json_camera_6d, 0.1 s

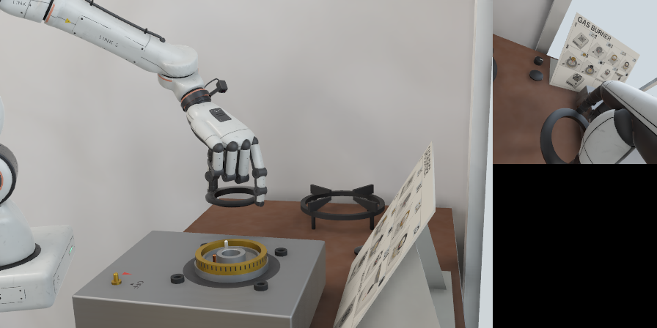R -22 58 1288, 5 97 26, 72 14 -68, 82, tips 22 -5 177, 21 133 178, 9 64 89, -15 60 79, -31 60 72. Base. Camera 514, -4 -97 -24
{"arm": {"position": [-0.022, 0.058, 1.288], "rotation": [0.690, -0.219, 0.690, 0.722, 0.143, -0.677], "gripper": 0.082, "thumb": [0.022, -0.005, 0.177], "index": [0.021, 0.133, 0.178], "middle": [0.009, 0.064, 0.089], "ring": [-0.015, 0.060, 0.079], "little": [-0.031, 0.060, 0.072]}, "base": [0.000, 0.000, 0.000]}

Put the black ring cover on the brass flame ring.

{"arm": {"position": [-0.021, 0.058, 1.232], "rotation": [0.790, -0.184, 0.585, 0.612, 0.160, -0.775], "gripper": 0.067, "thumb": [0.022, 0.035, 0.178], "index": [0.024, 0.095, 0.178], "middle": [0.009, 0.064, 0.089], "ring": [-0.015, 0.061, 0.079], "little": [-0.031, 0.059, 0.072]}, "base": [0.000, 0.000, 0.000]}
